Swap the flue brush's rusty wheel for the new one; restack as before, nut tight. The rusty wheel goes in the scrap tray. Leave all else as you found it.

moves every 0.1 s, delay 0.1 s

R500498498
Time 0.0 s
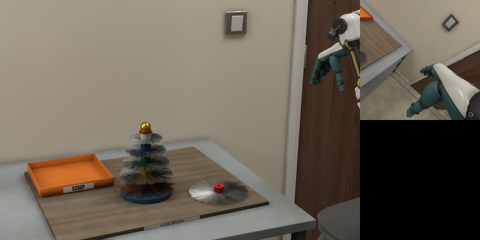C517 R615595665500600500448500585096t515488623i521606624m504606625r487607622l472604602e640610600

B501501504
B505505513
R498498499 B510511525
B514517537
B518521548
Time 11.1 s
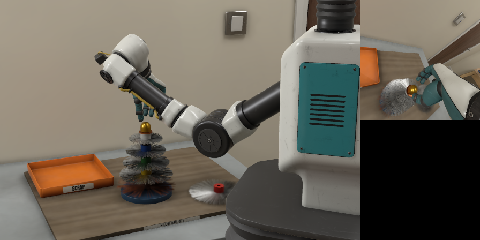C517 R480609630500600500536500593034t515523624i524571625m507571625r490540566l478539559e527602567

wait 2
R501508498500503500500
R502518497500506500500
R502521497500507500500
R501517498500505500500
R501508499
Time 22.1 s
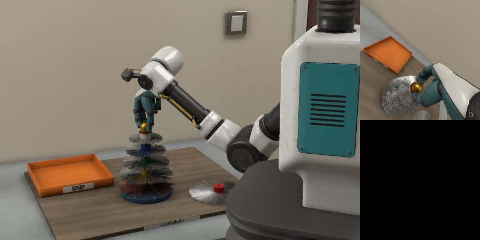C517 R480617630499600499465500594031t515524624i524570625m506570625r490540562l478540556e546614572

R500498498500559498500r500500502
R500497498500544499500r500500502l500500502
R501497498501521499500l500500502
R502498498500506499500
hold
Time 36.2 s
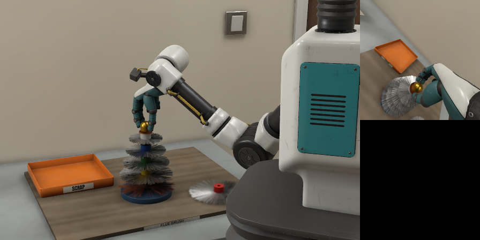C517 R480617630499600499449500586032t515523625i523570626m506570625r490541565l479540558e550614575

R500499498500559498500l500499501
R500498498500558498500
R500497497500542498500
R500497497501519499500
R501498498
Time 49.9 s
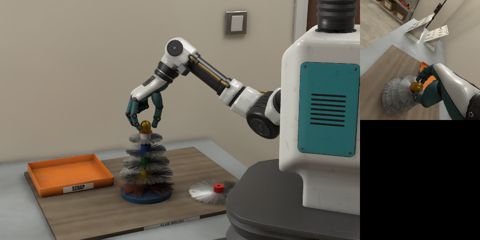C517 R481616630501600500402501481030t514524624i524569625m506569625r490542556l478542551e564600597

R499498498500558500500m500501500r500500502l500499502
R500498498501556500500i500501500r500500502
R500499499501556500500r501497504l501499505
R500499499500557499500r501497504
R500499498500558499500r500499503l501499504
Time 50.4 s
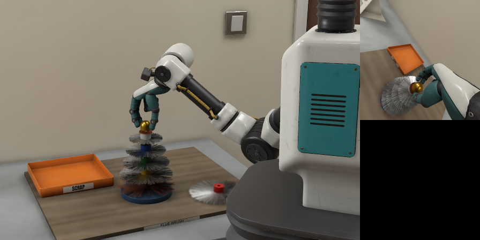C517 R480616630499600500430500572031t515524624i524570625m506570625r490541561l478540555e555613580

R500498498500559499500r500500502
R501499498500559498500
R501499498500559498500r500500502l500500501
R500498497500546498500r500501501
R500497498500523499500
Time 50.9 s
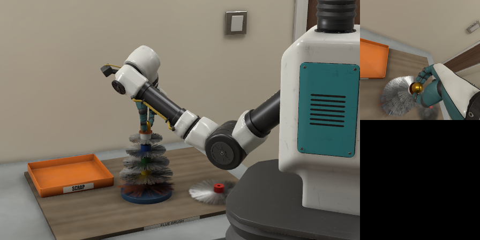C517 R480616630499600500524501597032t514524624i524570625m506570625r490539565l479539559e533607567

Rr500501501
hold
R501498498
hold
Rt500501500m500499500
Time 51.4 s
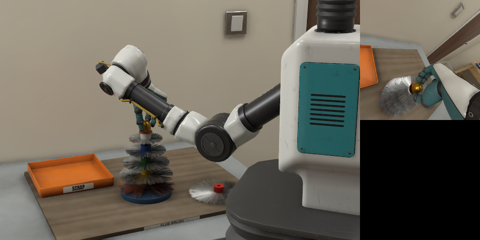C517 R480616630500600500543500590032t515524624i524570625m506570625r490540566l479539560e529604566

Rt500504500i499496500m500495500
R500499498500498500500
R500499498500497500500t500504500i500496500m500495500
R500498499500496500500t500499500i500496500m501500500
R500498499500496500500t501504499i500499500m500497499
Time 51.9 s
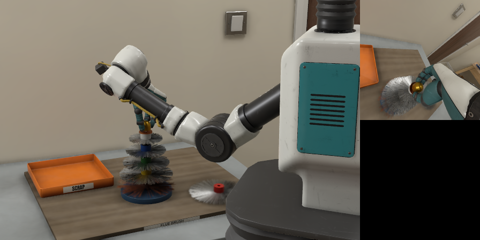C517 R480616629500600500541500591025t515526624i524567625m506566626r490540566l479539560e529604566

R501498499501496500500t501512497i499496499m500494498r500500497l500501498
R501498498500484500500t502518495i499494498m499491497l501500497
R501498499500465500500t501513497i499496499m500494498r500500497l501500497
R501498499500450500500t500513497i499495499m500492497r500500497l501501497
R501498499500445501500l501500498
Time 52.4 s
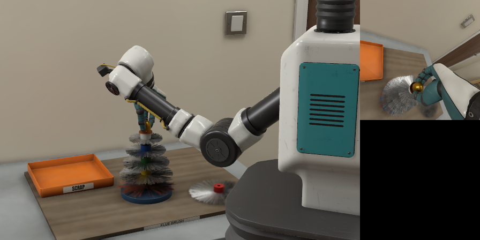C517 R480616629501600499517501599022t516528624i523565625m506565625r491540563l479539557e533608566

R501498499500444501500t499515496i500494498r499500497l500500498
R500498499500444501500t499517495i499493498m500491497r499500497l500500498
R500498499500444500500t499519494i499492497m499490496l500500498
R500498499500444500500i499493498r500501497l500501498
R500498499499444501500l500501498
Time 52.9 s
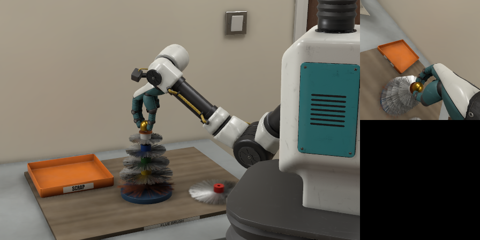C517 R480616630501600500429501571022t516528624i523565625m506565625r490540559l479540553e554613580

R500498499499444501500m500491497
R501498499499444501500
R500498499499445500500r500502499l500501499
R500498499499445500500
R500498499499445500500
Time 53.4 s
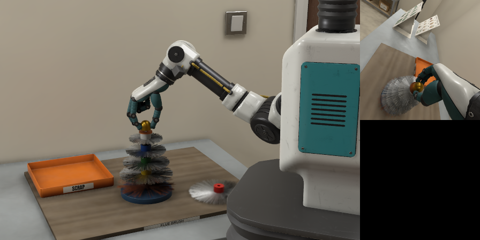C517 R480616630501600501402501482021t516529624i524565625m506565625r490542557l478541551e563601596

R500497498499454501500
R500496498499469501500
R500495498500484500500
R500495498500494500500
Rt498518494
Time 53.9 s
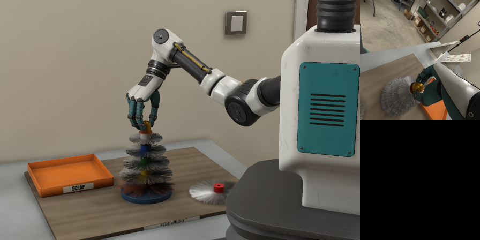C517 R480616630500600499434500425021t516529624i524565625m506565625r490543556l478542551e548591597

hold
R500496498
Rt499513497i499495499m500493498
R500497498501502500500t500504499i500499499m500498499
R500498498501508500500t500499500i500502500m500501500
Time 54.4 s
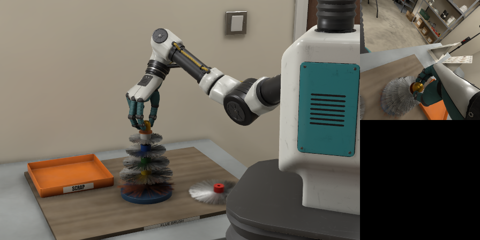C517 R480616630500600499435499424022t515528624i524565625m506565625r490543556l478542551e548590597

R500498499500525499500t500497500i500504500m500504500
R501498499500542499500
R501499499500552500500
R501498498500555500500i500499500
R500498498500558500500t500499500i500501500m500501500r500500503l500499504
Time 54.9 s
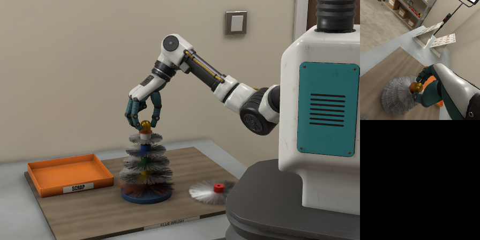C517 R480616630501600500407501464029t515525624i524569625m506569625r490543556l478542551e560598598

R500498497500559501500r500499504l500499503
R500499498501558501500r500498507l501498506
R500499499501556500500r500499504l500499503
R500499499500556499500r500501503l500500503
R500498498500557499500r500500502l500500502
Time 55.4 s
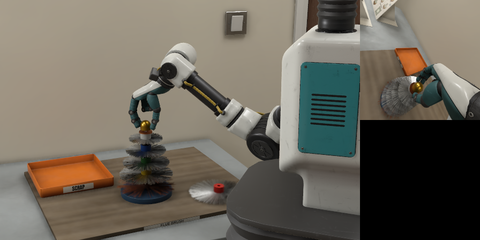C517 R480616630499600500419499559031t515524624i524569625m506570625r490541563l478540557e559611584

R500499498500558499500
R500499498500559498500i500501501
R501499498500560498500r500499501l501500501
R500498498500559499500
R500498497500544499500r500499501
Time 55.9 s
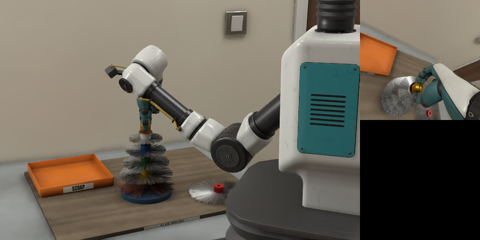C517 R480616630499600500506500600032t515524624i524571626m506570625r490541565l478539559e536610567

R500498497500521499500
R502498498
hold
hold
hold
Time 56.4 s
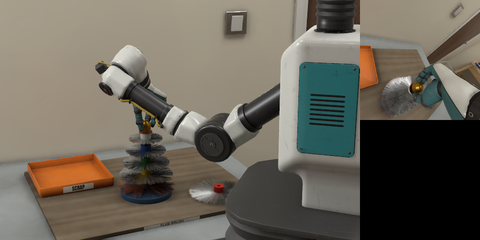C517 R480616630500600500544500590032t515524624i524571626m506570625r490540566l479540559e528604566

R499499499500498499500t500502500i500496500m500497500
R499499499500497500500t500505500i500493500m500495500
R500498498500496500500i500493500m501495500
R501498498500496500500t500501500i500493500m501495500
R501498499500496500500t500504499i500496499m500498499
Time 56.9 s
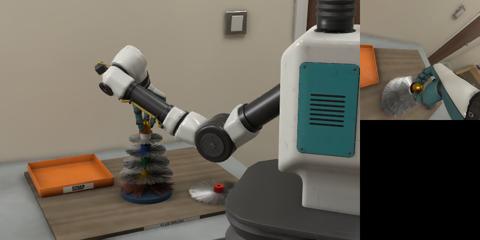C517 R480616630500600500541500591025t515526625i524566626m506566626r490540566l479540559e529604566

R501498499500493500500t501512497i499493497m499495497r500501498l500500498
R500498498500476500500t501520494i498491496m499492496r500500497
R501498498500458500500t501521494i498490497l500500497
R501498499500448501500i498489497m500492497r500500497
R501498499500445501500t502517495i499490497r500500497l501501498
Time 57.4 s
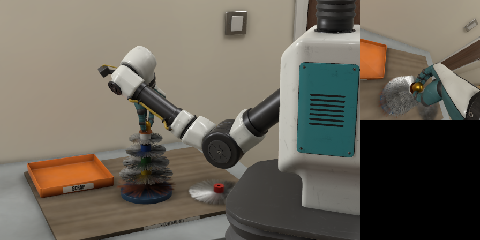C517 R480616630501600500510500600022t515528624i524564625m506564625r490540563l479540557e535609567

R501498499500445500500t502519494i499488496r500500497l501501498
R500497499500444500500r500500497l500501498
R500497499500444500500i498489497l500500498
R500497498500445501500m500492497r499501498l500500498
R501498498499445501500
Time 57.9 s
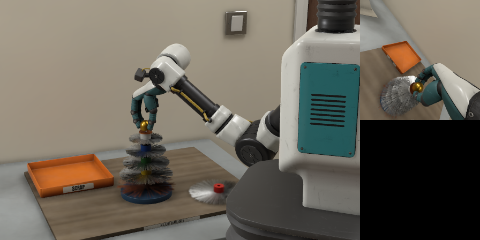C517 R480616630501600500424501565021t515528624i524564625m506564625r491540559l479541554e556612582

R501498499499444501500
R500498499499445500500r500501499l500501498
R500498499499445500500
R500498499499445500500
R500497499499447501500r500501499
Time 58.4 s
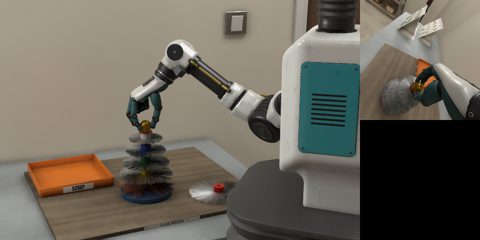C517 R480616630501600501403501475021t515528624i524564626m506564625r490541557l478542551e562600597

R500496498499460501500
R501495498499474501500
R501495498500488500500
hold
Rt502517495i498490497m500494498r500501499
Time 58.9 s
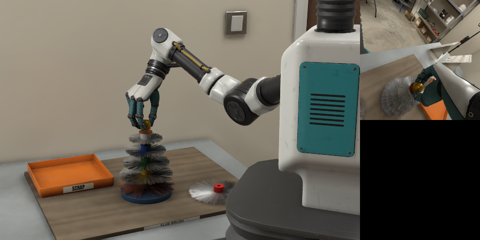C517 R480616630500600499435499424021t515528624i524564626m506564625r490542556l478542551e547590597

Rt501514496i499492497m500495498
hold
hold
Ri498492498
R501497499
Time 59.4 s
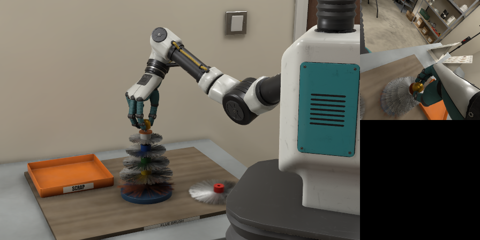C517 R480615630500600499435500424022t515528624i524564625m506564625r490543555l478542550e547590597

hold
hold
hold
R502489500
R504482502500502500500
R511484508501505500500t502515496i499491497
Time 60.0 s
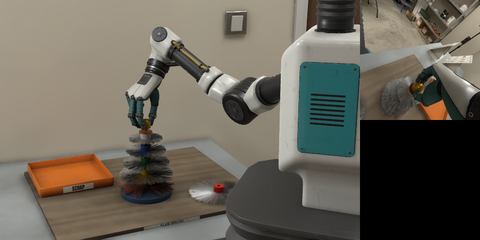C517 R480614630501600499435500424022t515528624i524565626m506565625r490543555l478542550e547589597

R519494515501509500500
R528503525500513500500t502517495i499490497m499493498
R535509532500516500500t503519494i498489497m499492497
R538515535500518500500
R537520534500518501500
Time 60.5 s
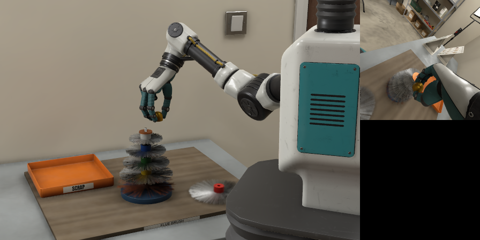C517 R490613640501600500422500437021t515528624i524564625m506564625r490543555l478542550e559588604

R533526531500516501500t502519494i498488496
R530533527500514500500
R525540522500512500500
R520545517501510500500
R514549512501507500500
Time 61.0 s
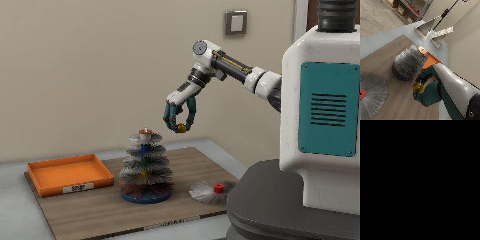C517 R506629656500600499408500460021t516528624i524565626m506564625r490543555l478542550e577588607

R510552507501504500500
R506551503500502500500
R504548501
R502538500501501500500
R501528499
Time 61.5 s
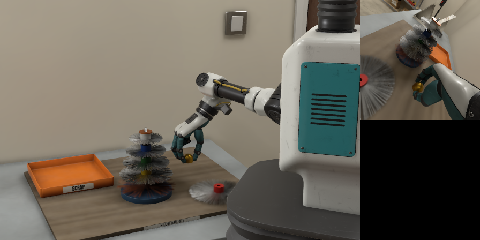C517 R511655660500600499406500467021t516528624i524565626m505564625r490543555l478542550e573594603

R501518498
R501511497t501519494
R501505497
hold
R501497498
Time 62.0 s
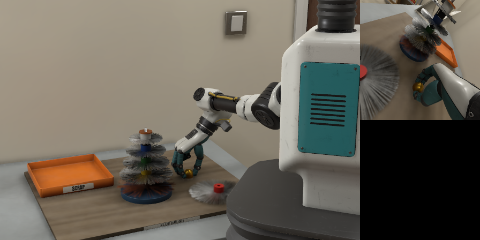C517 R511666660500600500405500467021t515528624i524564625m505564625r490543555l478542550e566594602

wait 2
Rt501510498i499494499m500496499
R501496498t501500500i500499500m500499500
Rt500498500i500502500m500502500
R501494498t500497500i500504500m500504500
R501488498t500492500i500511500m500510500r500499502l500499501
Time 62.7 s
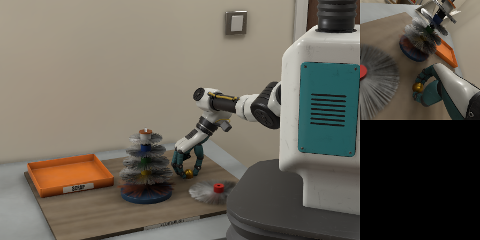C517 R511665660500600500405500467026t515525624i524566626m506566625r490543555l478542550e565594602

R501481498t500491500m500509500r500498506l501498505
R501476497t500495500i500505500r500499504l500499504
R501475497m501502500r500497504l501498504
R501479497r500499505l500499504
R501484497l500499504
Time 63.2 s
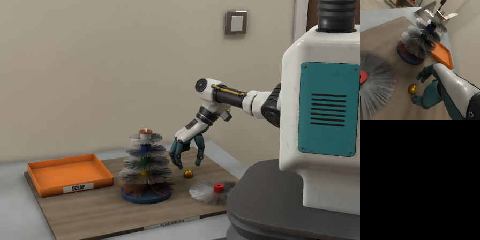C517 R511656660500600500405500467043t515518624i524575626m506575625r490540561l479539556e572595603

R501491498r500501503
hold
Rr500500501l501500501
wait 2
Rt500499500i500502500m500499500
Rt500493501i498509501m499490495
Rt500482502i495520501m498477480
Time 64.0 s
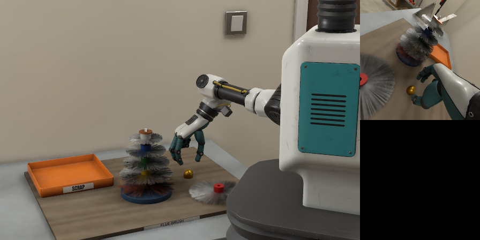C517 R511654660500600500405500467043t515518624i524576626m506575625r490540566l479539560e574594604

Rt500475499i495525498m499472461
Rt500478497i494519496m501481458
Rm501492476
Ri497504499m501499490
Rm500500496
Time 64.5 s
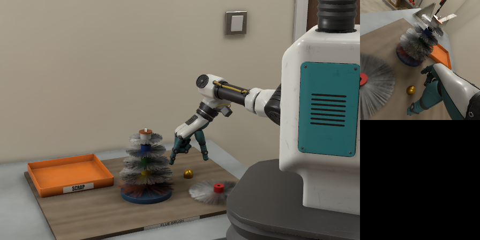C517 R511654660500600500405500467070t515489623i516604624m506543579r490540566l479539560e574594604

hold
Rm500500498
hold
R497494497500501500500t500515501i500489502
R490487495500504500500t500516501
R479478492500507500500t500513498i500486499
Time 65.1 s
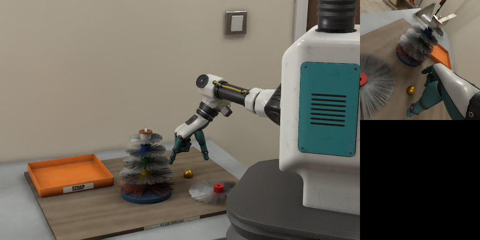C517 R511653660500600500405500468067t515492624i515602625m506544574r490540566l479539560e574594604

R468470489500510500500t500509493i500489492
R461465487500512500500t501512485i500488485
R458462485500514500500t501510486i501491485
R460462483500514500500t500504499i500497498
R463461479500514500500t499500498i500498496
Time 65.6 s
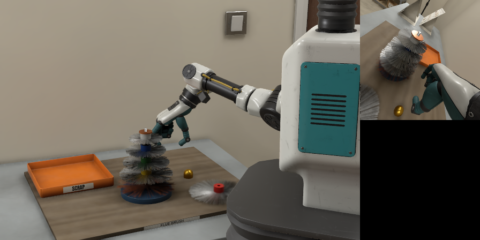C517 R495640655500600500401500485032t516515611i516580611m506544574r490540566l479539560e570596602

R470461472501514500500t498501496
R478461464501515500500t500501496
R487465460500513500500t501500497i500500499
R494469461500511500500t501500499
R498479466499508500500
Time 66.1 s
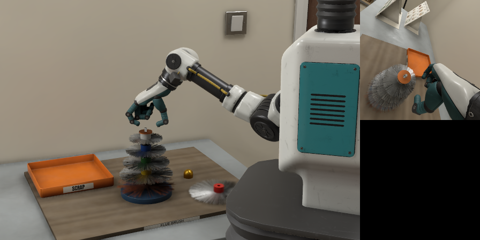C517 R481621641500600500400500509030t515516608i516578607m506544574r490540566l479539560e565601597

R500491475499506500500
R500503484500504500500
R500510492
R501511497500500500500
hold
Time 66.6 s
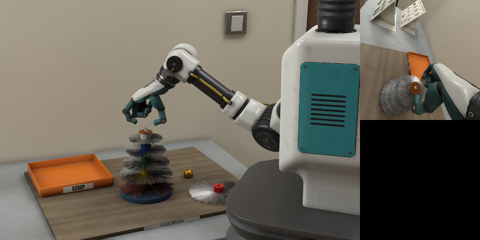C517 R480618630500600500402500519030t516516607i516578607m506544574r490540566l479539560e566606592

hold
hold
R500503498t501503499i501495500
R500508498t501504499
R501507499t501506499i501495500
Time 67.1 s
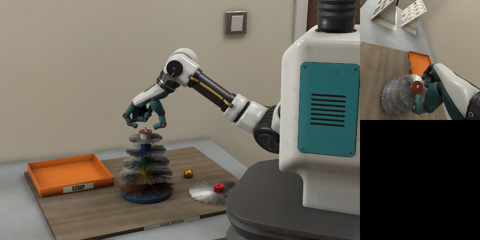C517 R480621630500600500402500519027t516518607i516575607m506544574r490540566l479539560e566607592

R501502499i500495500
Rt500503500i500495500
Ri500495500
Rt500497500i500499500
Rt500501499i501497498m500500499r500500499l500501499
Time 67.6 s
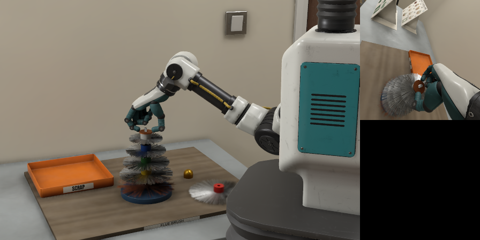C517 R480623630500600500402500519020t516522606i517569608m506544574r490540566l479539560e567608591

Rt500505499i501493497m500500497r500500497l500500497
R501498499t500508498i501491496m500500497
Rm500500497r500500497l501500497
R501493499t500509497i502489496m500500497r500500497
R500482499m500500497l501501498
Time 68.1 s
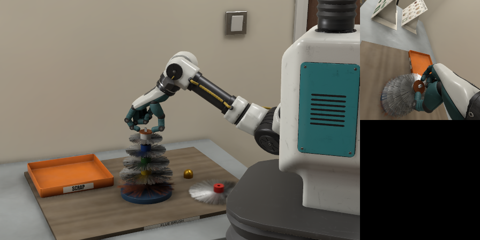C517 R480623630500600500402500519019t517522607i517569608m506544570r491540562l479539556e567608591

R499476496m500500497r499500497l500500498
R498478490500498500500t501506498i502491497m500500497l500500498
R493488480500496500500t501504500i501496500m500500497r500501497l500500498
R489500471500495500500t500498503i499500504m500500508r500500507l500500506
R491503477t500500503i499500504
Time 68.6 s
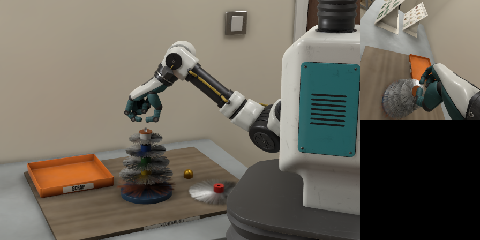C517 R478616625500600500401500516002t518533604i519557604m506544566r490540559l479539553e563606591

R496501489500498500500t500502502i500498503
Rt500504500i500496500
Rt500505500i500495500
R501498499t500504500i500495500
Rt500503500
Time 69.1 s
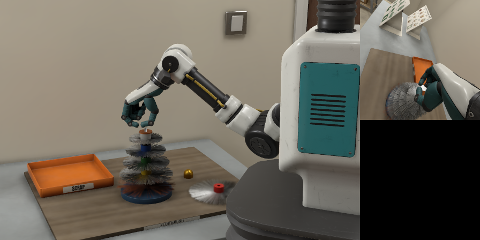C517 R476617621500600500401500513000t518536607i519554608m506543574r490540566l479539560e560609588

R502497501500501500500t500491500i499513500
R505494510500502500500t499480500i497526499
R509494519500504500500t498481500
R510499522500504500500t498488500
R509505517500504500500
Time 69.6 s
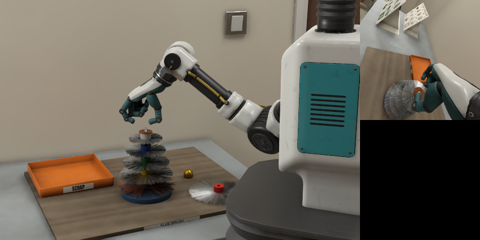C517 R479615627500600500401500517026t516519607i516576608m506544575r490540566l479539560e562607591

R505511509
R502512501
R500508498
R500501498
hold
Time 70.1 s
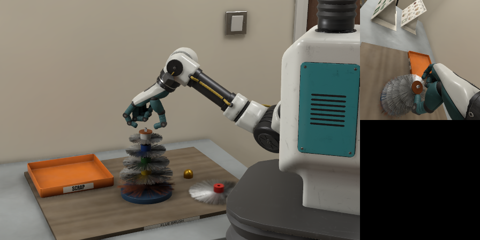C517 R480620630500600500402500519030t516516607i516578607m506544575r490540566l479539560e566607592

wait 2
R501504499t501504499i501495500
R501508499
R501507499t501506499i500495500
Ri500495500
Ri500495500
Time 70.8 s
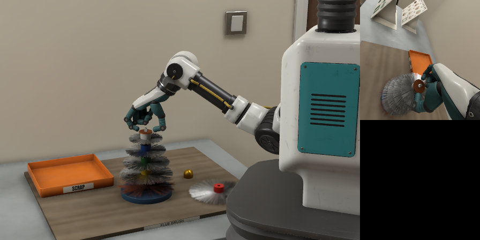C517 R480623630500600500402500519023t516520606i517573607m506544575r490540566l479539560e567608591

Ri500495500
Rt500501500i500501500
Rt501503501i500501500
Rt500501500i500497499m500500499
Rt500504499i501493498m500500497r500500498l500500498
Rt500507497i502490496r500500497
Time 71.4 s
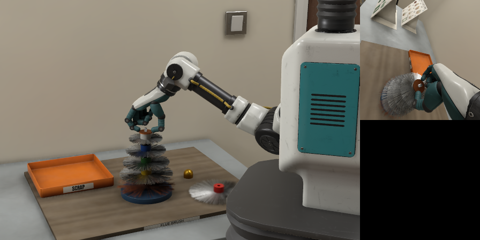C517 R480623630500600500402500519018t517524607i517570608m506544574r490540566l479539560e567608591

Rt501509497i502490496m500500497r500500497l501500497
R500492498i502489496m500500497r500500497
R500482498m500500497r500500497l501501498
R499476495500499501500m500500497r500500497l500500498
R498478490500498500500m500500497r500500497l500500498
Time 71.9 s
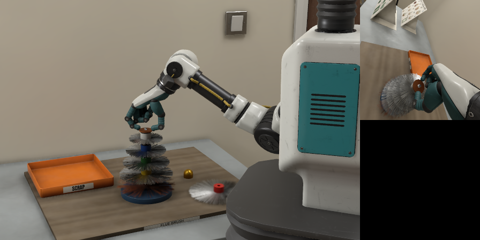C517 R480621631500600500402500519018t518523607i517569608m506544569r490540562l479540556e566607592

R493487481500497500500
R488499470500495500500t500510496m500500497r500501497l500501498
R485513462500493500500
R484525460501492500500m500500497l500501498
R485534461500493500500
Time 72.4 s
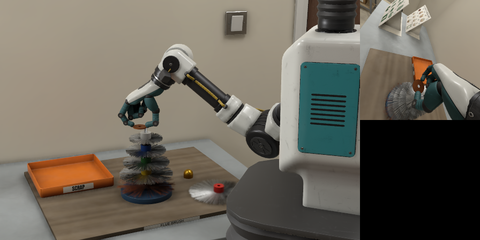C517 R476618620500600500401500512018t518523607i517569608m506544565r490541558l478540553e560610587

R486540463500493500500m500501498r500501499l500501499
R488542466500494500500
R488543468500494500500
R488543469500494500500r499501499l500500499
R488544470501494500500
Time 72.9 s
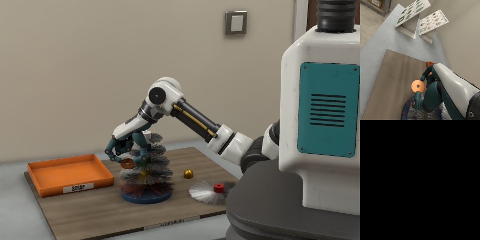C517 R469638602500600500400500501017t518524607i518567608m506545562r490542557l478542551e556621568

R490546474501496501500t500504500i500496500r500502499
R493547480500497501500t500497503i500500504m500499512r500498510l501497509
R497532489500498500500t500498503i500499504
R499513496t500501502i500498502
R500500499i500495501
